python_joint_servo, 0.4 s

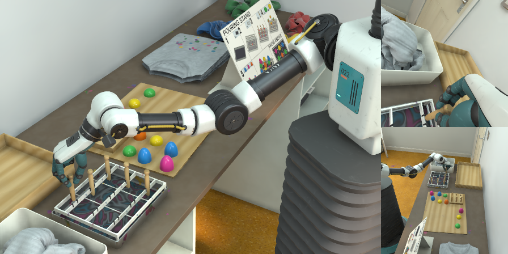R joints 58 2 49 -3 -64 6, 728 -263 125, 6 -1 -100, 99 -12 6, 4, tips 15 37 124, 23 55 125, 6 56 125, -10 43 56, -22 42 51. Torso joints 340. Base. Camera 921 855 1025, -36 -75 -56, -90 43 0
arm.servo_j([1.009, 0.032, 0.849, -0.058, -1.116, 0.102])
arm.gripper.move(0.004)
arm.move_thumb(0.015, 0.037, 0.124)
arm.move_index(0.023, 0.055, 0.125)
arm.move_middle(0.006, 0.056, 0.125)
arm.move_ring(-0.010, 0.043, 0.056)
arm.move_little(-0.022, 0.042, 0.051)
torso.move(0.340)
base.move(0.000, 0.000, 0.000)

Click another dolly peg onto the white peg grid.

arm.servo_j([1.011, 0.052, 0.846, 0.035, -1.115, -0.031])
arm.gripper.move(0.000)
arm.move_thumb(0.015, 0.048, 0.121)
arm.move_index(0.023, 0.051, 0.123)
arm.move_middle(0.006, 0.049, 0.122)
